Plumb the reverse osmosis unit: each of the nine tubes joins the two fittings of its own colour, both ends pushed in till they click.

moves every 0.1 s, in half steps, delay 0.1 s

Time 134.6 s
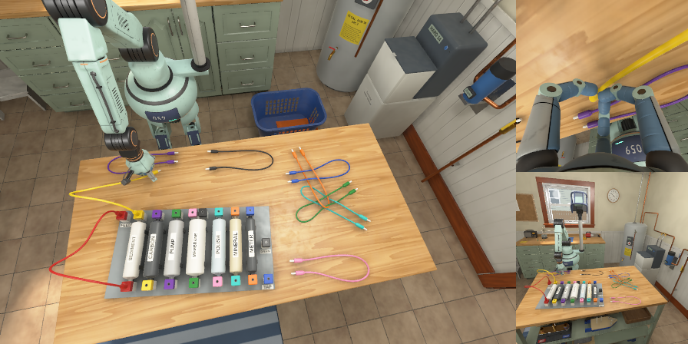C564 R399726353499600499431500572003t500485635i502502630m493508631e396588398

hold
hold
R500478500498476503500
R500452500497450508500
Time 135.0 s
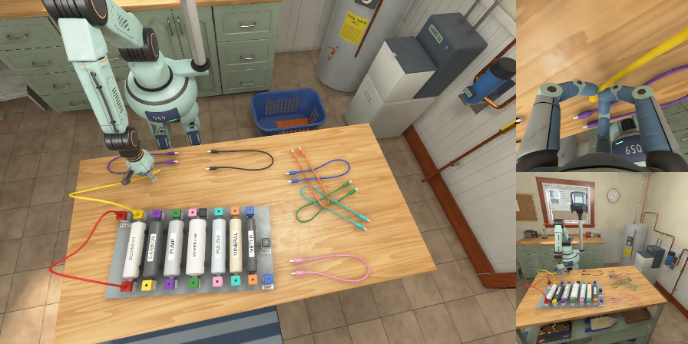C564 R399725353498600499429500571003t500485635i502502630m493508631e396588398

R500428500499428512500
R497414498500412517500
R491406488498406523500t500515489i490493491m511490491
R486404482498406526500t500516488i488492489m512489489
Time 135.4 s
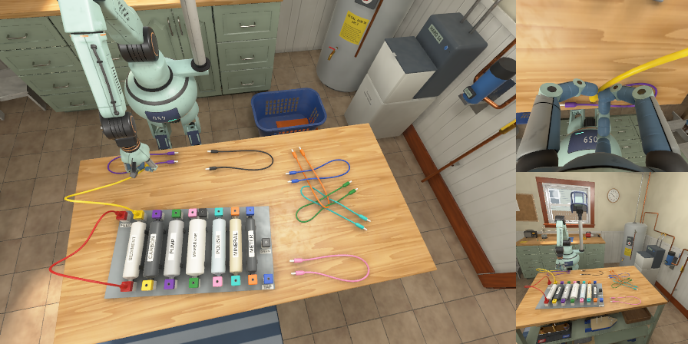C564 R398709352490599493403491521003t500485635i502502630m493508631e397580409

R481406476502408531500t500517487i487492488m514488488
R479406472504408535500t500518486i486491487m514488487
R483410470507412538500
R488408466509414542500
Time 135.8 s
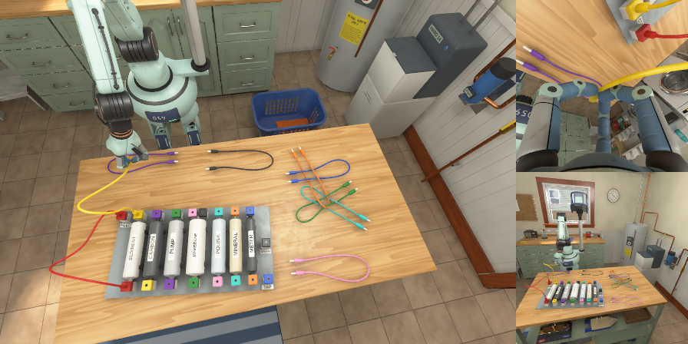C564 R394688347475595481416469456002t500485635i501501630m494508631e397573423

R498410459508414546500
R511414456512416548500
R528422451515418551500
R541432448516420552500
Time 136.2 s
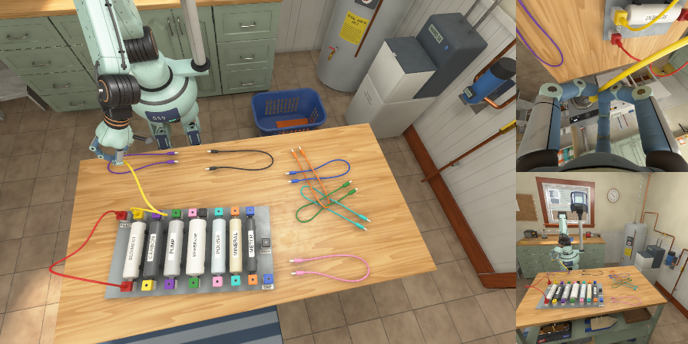C564 R395666336458584465482454413002t500485635i501501630m494508631e398571430

R553444445518424556500
R562452446520426560500
R569458447522428561500
R565462449520436560500
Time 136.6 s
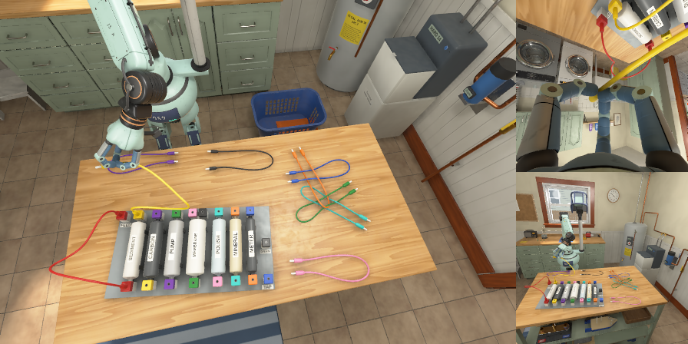C564 R408655324448569449549475416002t500485635i501501630m494508631e404573425

R541478468513462540500
hold
Rt500516488i488492489m512489490
R497500500498500499500t500514490i490494492m509490492
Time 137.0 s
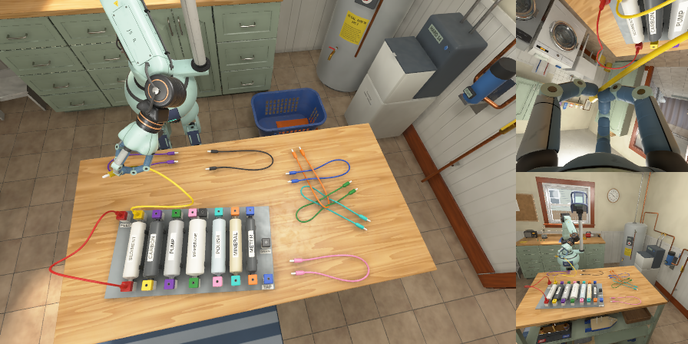C564 R413652320446562444566490425002t500485635i501501630m494508631e407574423

R500500500
hold
R505498496502496504500
R531482475510476530500
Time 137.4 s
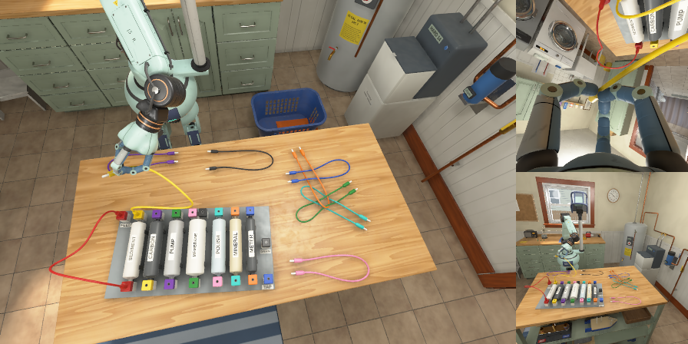C564 R414652320446562443567490426002t500485635i501501630m494508631e407575423

R558468451518454560500
R574464433521448575500t500515489m510490491
R572464424521454580500t500516488i488493490m512489490
R561466418520456574500t500517487i487492488m513488488
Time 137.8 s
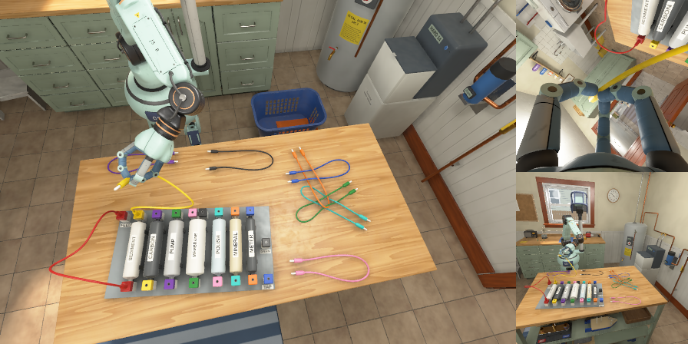C564 R426645309441545433581531450002t500485635i501501630m494508631e414579417

R551470414520458564500t500518486i486491487m514488487
R542474409525462561500
R536480405530466560500
R527488400536468559500
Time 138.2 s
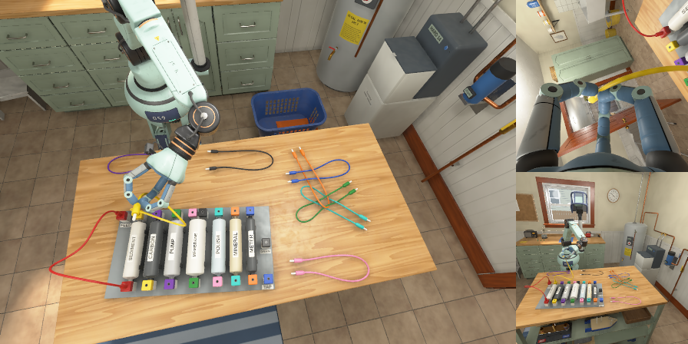C564 R437638290445529422565573481001t500485635i501501630m494508631e423588407

R517492400536468559500
R509496400536468559500
R504504404536468556500
R503522405534468558500
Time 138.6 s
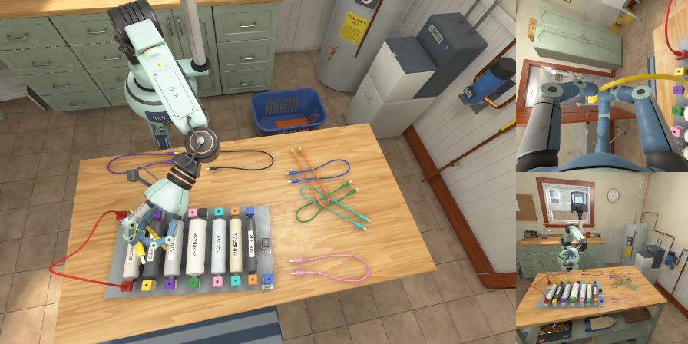C564 R441637266451528417522596519001t500485636i501501630m494508631e427604392

R500542416534468558500
R494568444536468559500
R491588478534468558500
R488594509534468558500
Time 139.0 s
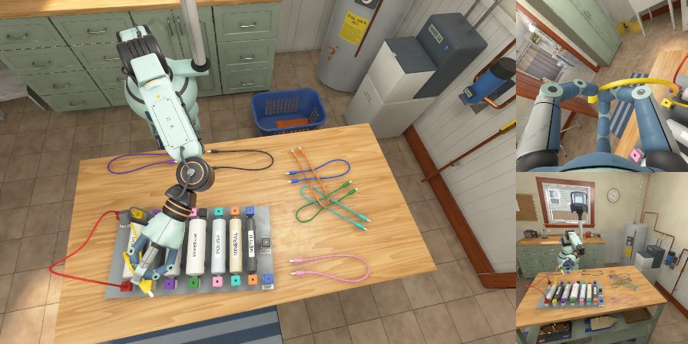C564 R441648254457529414480589541001t500485636i501501630m494508631e428615384

R487592528536470556500
R487592538537470557500
R489586539535472553500
R494552525521482533500
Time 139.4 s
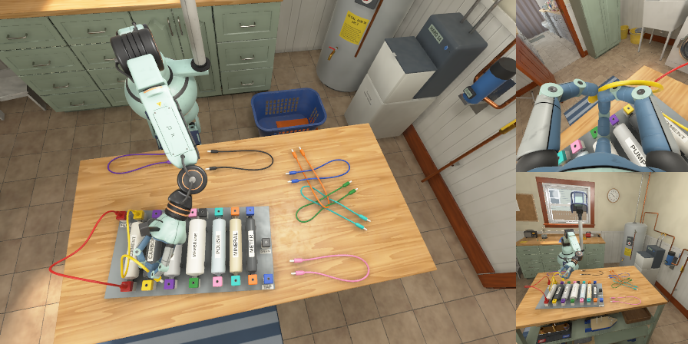C564 R438668260463534413436558550001t500485636i501501630m494508631e425612385

Rt500517487i488492489m512489489
R499502502502500501500t500514490i490494492m510490492
hold
hold
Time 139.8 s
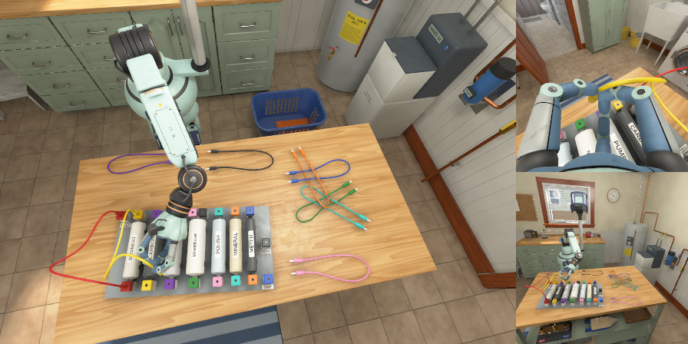C564 R438673262464536414428549550001t500485636i501501630m493508631e425611385

R495536516515488524500
R489574532530476547500
R483588533532474551500
R477582521526480542500t500516488i489493490m512489490
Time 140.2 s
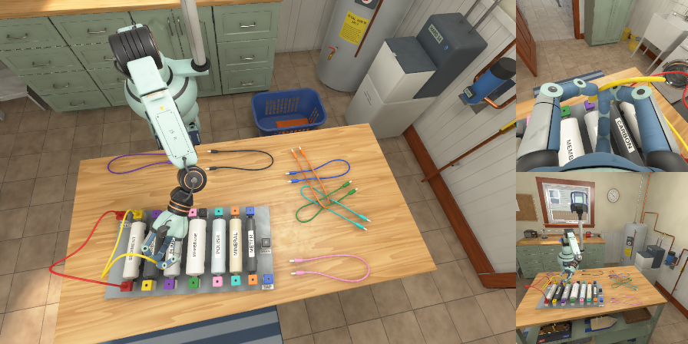C564 R436683267466539415414524545001t500485636i501501630m493508631e424611385

R468570499515488524500t500515489i490494491m511490491
R460558480i490494492m510490492
R456542465
R452532457
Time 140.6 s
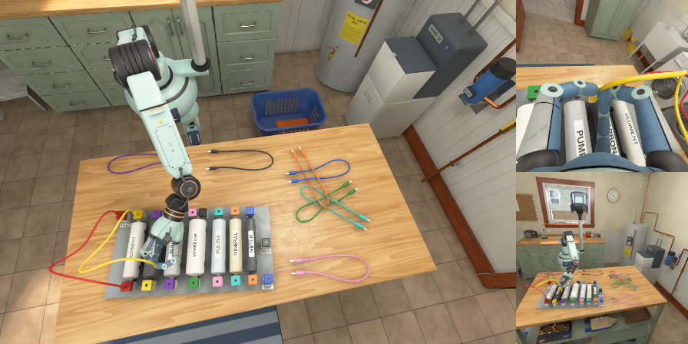C564 R429697265466542416409507540001t500485636i501501630m493508631e423616381

R452532454
R456528455t500516488i489493490m512489490
R465522464t500515489i489493491m511490491
R475514477500500500500
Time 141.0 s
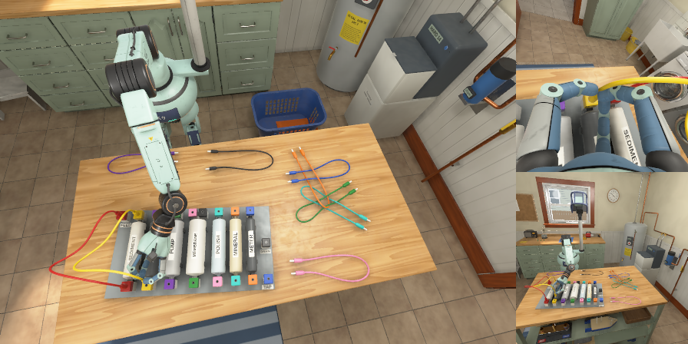C564 R418704255466542416409507540001t500485636i501501630m493508631e417626374

R487506488i490494492m510490492
R495502494
hold
R498502499
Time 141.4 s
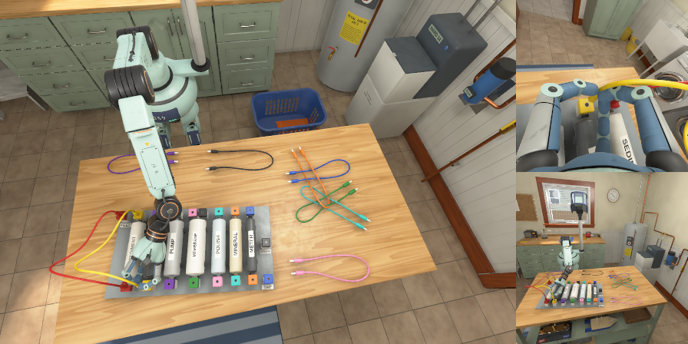C564 R417705253466542416409507540001t500485636i501501631m493508631e416628373

hold
hold
hold
R500502500512500494500
R502504501523500489500
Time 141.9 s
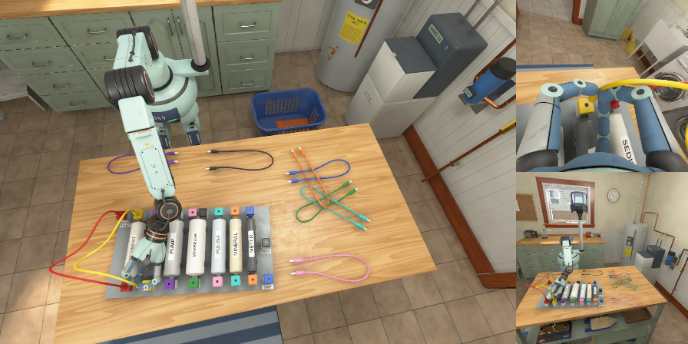C564 R417705253466542416409507540001t500485636i501501631m493508631e416628373

R503504500516500492500i489493491m511490491
R503506500i490494491
R500508500
R500506500
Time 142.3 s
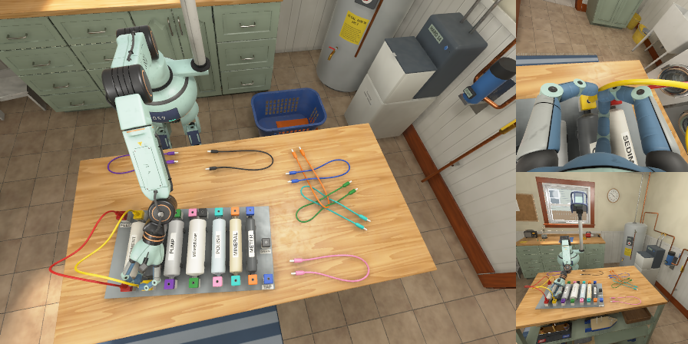C564 R417707253469552420409508541001t500485636i501501631m493508631e415628373

R498508499
R498508499
R498508499
R500506500
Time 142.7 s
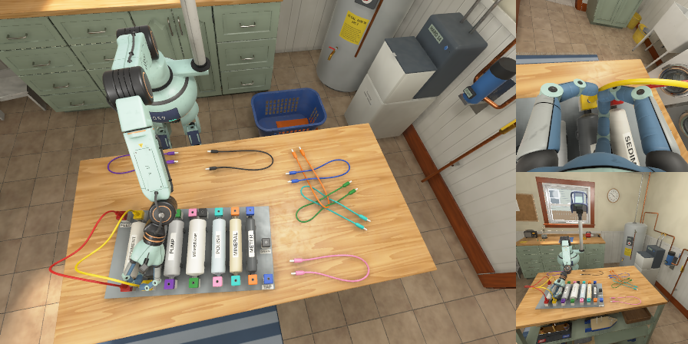C564 R417709252468552421409508541001t500485636i501501631m493508631e415629372

R500508500
R502508501
R502510501i489493491
R500512500t500517487i488492489m513489489
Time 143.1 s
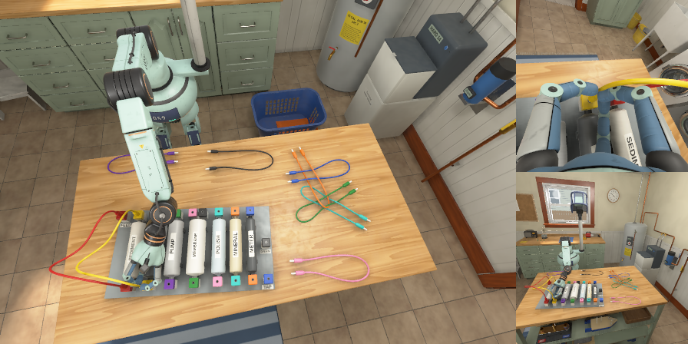C564 R417710252469552420409508541001t500485636i501501631m493508631e415630372

R500512500t500518486i486492487m514488487
Rt500519485i486491486m515488486
hold
Rm515488487
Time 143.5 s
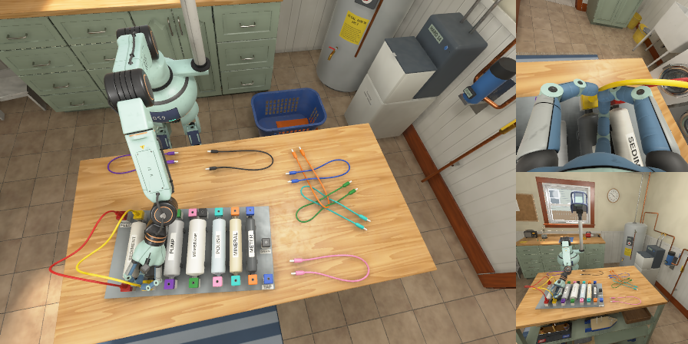C564 R417711253469552420409508541001t500485636i501501630m494508631e415630372

hold
hold
R500512500t500524479i480488477m521484478
R500518500t500526476i477487473m523483474
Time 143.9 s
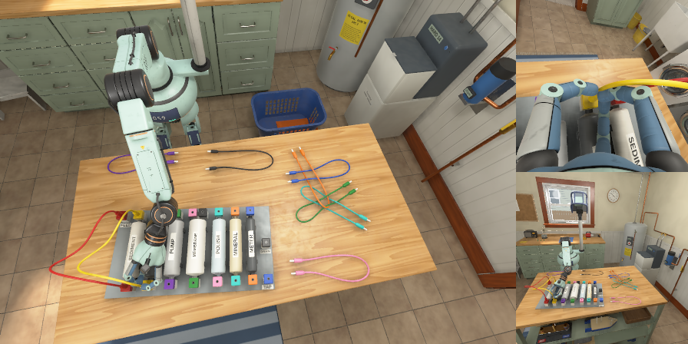C564 R417711252469552420409508541001t500485636i501501630m494508631e415630372

R499524502t500527476m523483474
R499528502
R500534500i477487474
R500540500
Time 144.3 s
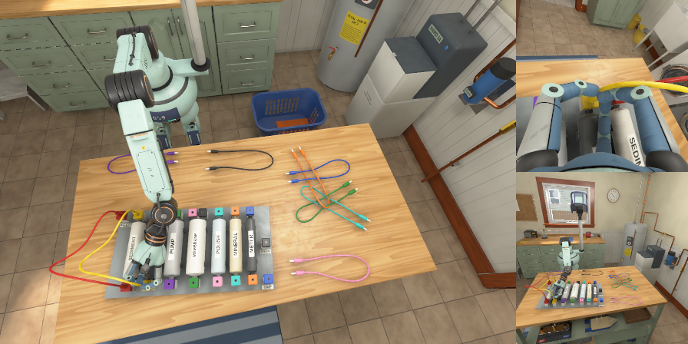C564 R417712252469551420409509541000t500487635i501500629m496508630e415632371

R502546501m521482475
R500552500
R500550500
R498542503i476488476
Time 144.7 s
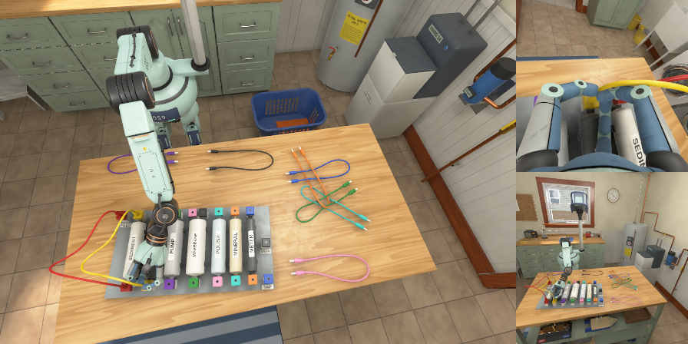C564 R417713252469550419409509541000t500487635i502499628m498507629e416633371

R499534502
R499526502
R498516503
R498508503
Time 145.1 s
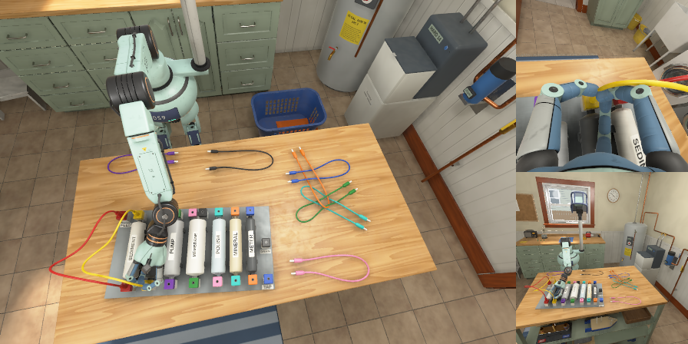C564 R417713252469551420409509541000t500487635i501498628m498507629e415633371

R499506502503500502500i476489475m520483475
hold
hold
R499504502t500526477i477489475m521484475
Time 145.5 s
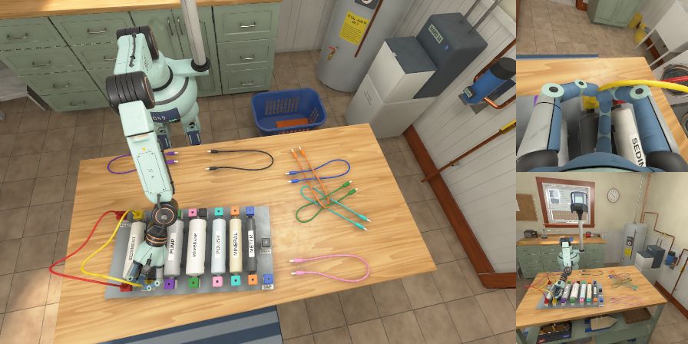C564 R417713252469552420409508541000t500487636i501498629m498507630e415632372

R498500503t500520483i484493484m514486484
R498496503t500507493i501502498m499494497
R498492503t500496497i513510503m488501502
R501492508t500495498i516511504m487501502
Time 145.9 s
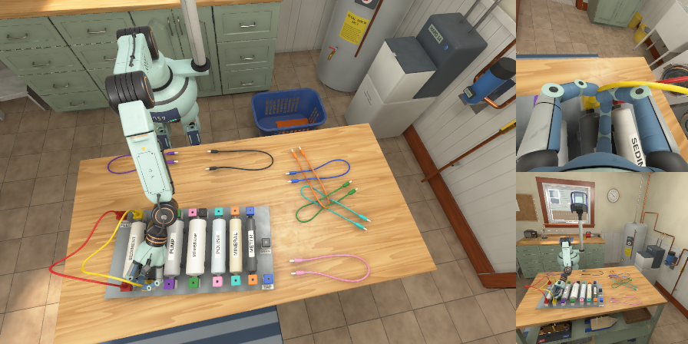C564 R417713252469552421409508541001t500485636i501500628m496509630e415631372

R507492520t500496497i518511506
R519492541t500498498i513507504
R533486557t500500499i503501501
R550478564i499499500
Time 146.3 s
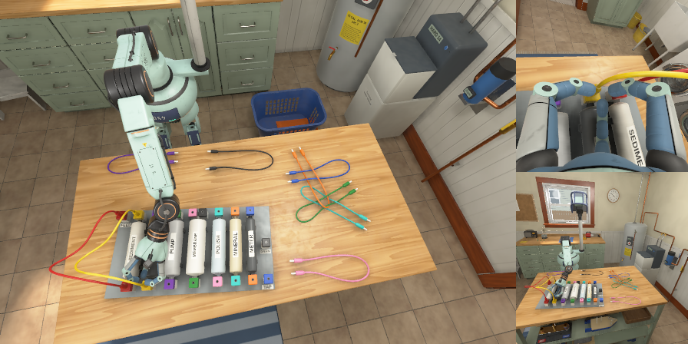C564 R419711257469552420409507541022t500481632i517510633m485509632e416627374

R567472564
R574470565
R575470570i499499500
R570472577
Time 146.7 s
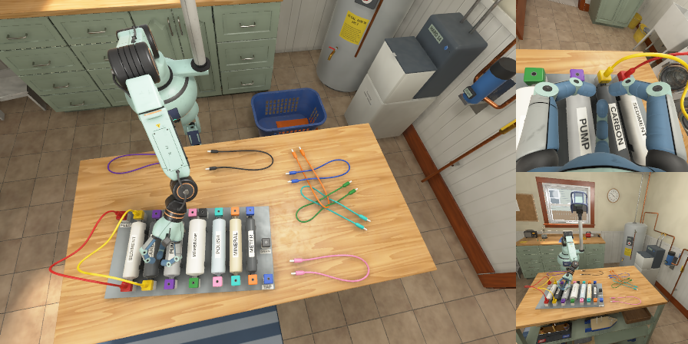C564 R432705271469552420409508541021t500482632i517510633m484510632e423616381

R562474581
R556476586
R553478589
R551480590
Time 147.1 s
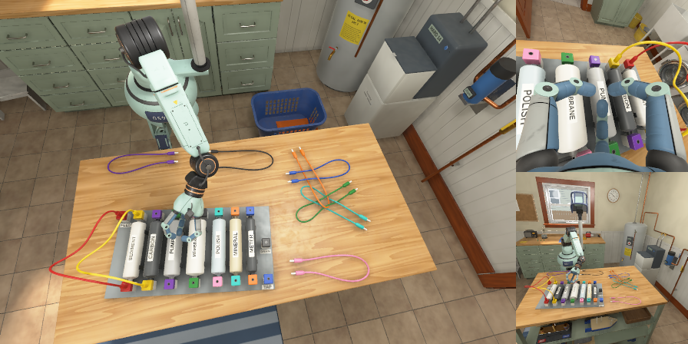C564 R447698291469552420409508541020t500482632i516509633m484510632e431604394

R547480592
R533488599
R512500601501500496500
R487512592503492480500
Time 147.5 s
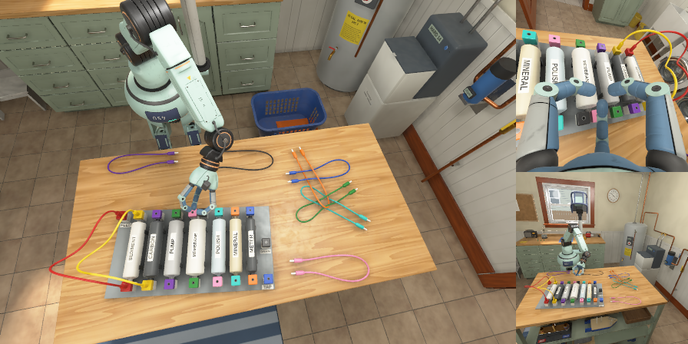C564 R455695312469552420409508540020t500482632i516509633m484510632e434596404

R467520585506486462500
R454526576510490453500
R449530572516496447500
R451530566522504449500
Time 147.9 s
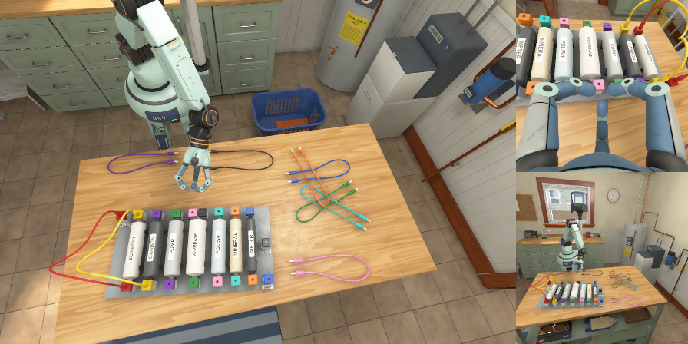C564 R448699330491561422412532535020t500482632i516509633m484510632e422584412

R452530564527508453500
R454530566532514457500
R454528566536518462500
R453528567538522469500
